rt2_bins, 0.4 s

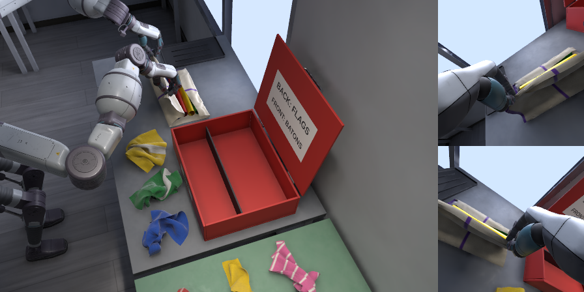R 806 -64 161, 1 0 -100, 100 1 1, 0, tips 21 54 151, 30 69 154, 6 67 152. L 803 203 159, 1 1 -100, -100 0 -1, 0, tips 21 -53 151, 28 -70 154, 6 -66 152. Base. Camera 635 -1239 1254, 20 59 -78, 95 -32 0

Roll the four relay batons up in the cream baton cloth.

0 108 128 125 128 128 128 255 128 128 128 128 128 128 128 128 128 109 128 125 128 128 128 255 128 128 128 128 128 128 128 128 128 128 128 128
